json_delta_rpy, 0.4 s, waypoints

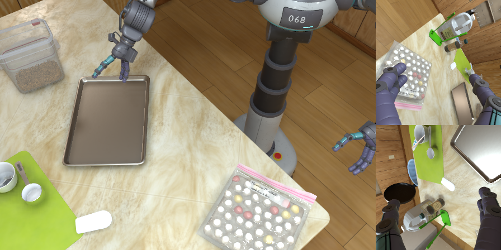R 376 -499 338, 50 -44 -74, -56 49 -67, 83, tips 0 -50 96, 8 49 97, -8 49 97. L 559 74 342, 57 -67 -49, -20 -68 70, 69, tips 0 40 96, 8 -40 96, -8 -40 96. Camera 981 -218 1020, -57 -7 -82, -12 99 -1

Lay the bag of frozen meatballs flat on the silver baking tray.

{"right": {"position": {"x": 0.6, "y": 0.6, "z": -99.2}}, "left": {"position": {"x": 0.4, "y": 0.0, "z": -99.3}, "thumb": {"thumb_x": 0.0, "thumb_y": -0.1, "thumb_z": -0.2}, "index": {"index_x": 0.0, "index_y": -0.1, "index_z": -0.1}, "middle": {"middle_x": 0.0, "middle_y": -0.1, "middle_z": -0.1}}}
